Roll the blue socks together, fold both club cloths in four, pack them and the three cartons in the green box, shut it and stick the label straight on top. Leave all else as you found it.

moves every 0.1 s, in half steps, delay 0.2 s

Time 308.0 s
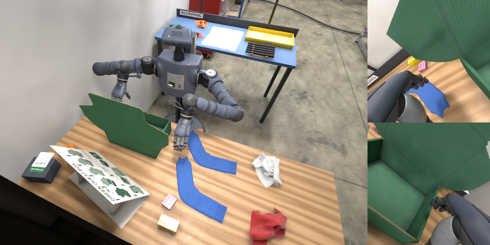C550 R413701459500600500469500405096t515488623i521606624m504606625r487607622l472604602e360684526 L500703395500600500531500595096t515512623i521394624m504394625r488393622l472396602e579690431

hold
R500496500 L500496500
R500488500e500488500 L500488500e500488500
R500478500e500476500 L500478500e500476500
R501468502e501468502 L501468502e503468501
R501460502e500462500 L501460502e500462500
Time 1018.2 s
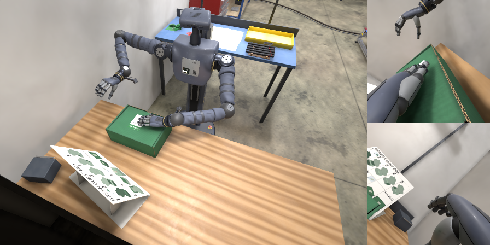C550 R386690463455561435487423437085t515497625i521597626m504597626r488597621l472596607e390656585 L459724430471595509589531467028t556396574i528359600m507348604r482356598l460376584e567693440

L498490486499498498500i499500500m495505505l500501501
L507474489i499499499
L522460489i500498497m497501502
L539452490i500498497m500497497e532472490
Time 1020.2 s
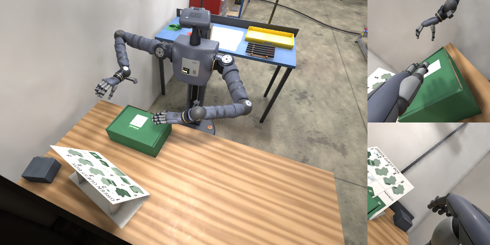C550 R386690463455561435487423437085t515497625i521597626m504597626r488597621l472596607e390656585 L488703420469595505593532482030t556396574i526357597m504346602r482355597l460377585e597684441

L568472489501480502500
L568472489501482502500
L567472487503482501500
L563472488502482499500
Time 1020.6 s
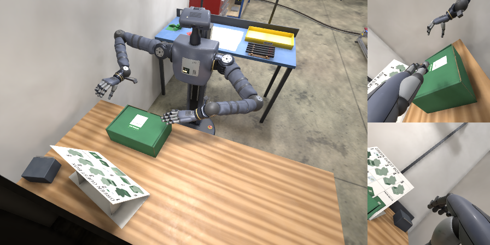C550 R385690463455561435487423437085t515497625i521597626m504597626r488597621l472596607e390656585 L503697417466594500594534496030t556396574i526357597m504346602r482355597l460377585e612680447

L551476490500484500500
L537482492501488502500
L522492495
hold
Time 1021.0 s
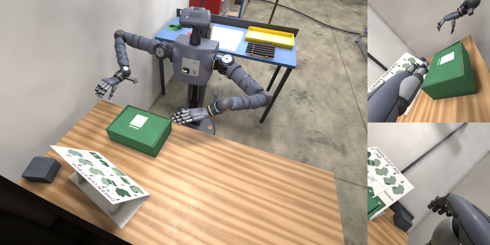C550 R386690463455561435487423437085t515497625i521597626m504597626r488597621l472596607e390656585 L515691415466594497593534508030t556396574i526357597m504346602r482355597l460377585e622677452

L499500498499500498500
hold
hold
hold
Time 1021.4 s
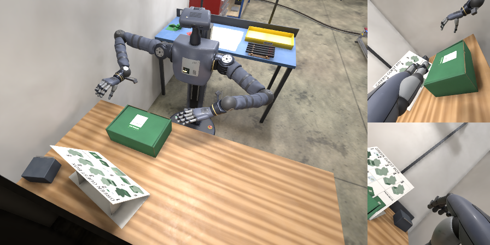C550 R385690463455561435487423437085t515497625i521597626m504597626r488597621l472596607e390656585 L517691414466594496593534510030t556396574i526357597m504346602r482355597l460377585e622677453

hold
hold
hold
hold
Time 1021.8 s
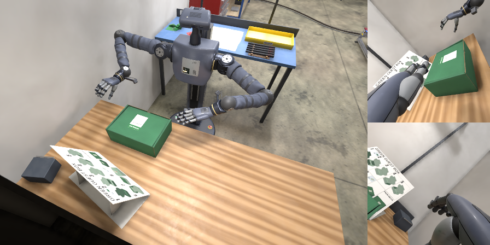C550 R385690463455561435487423437085t515497625i521597626m504597626r488597621l472596607e390656585 L517691414466594496593534510030t556396574i526357597m504346602r482355597l460377585e622677453

hold
hold
hold
hold
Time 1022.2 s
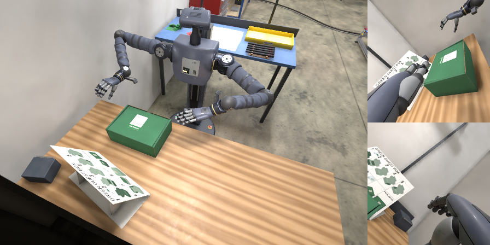C550 R385690463455561435487423437085t515497625i521597626m504597626r488597621l472596607e390656585 L517691414466594496593534510030t556396574i526357597m504346602r482355597l460377585e622677453

done
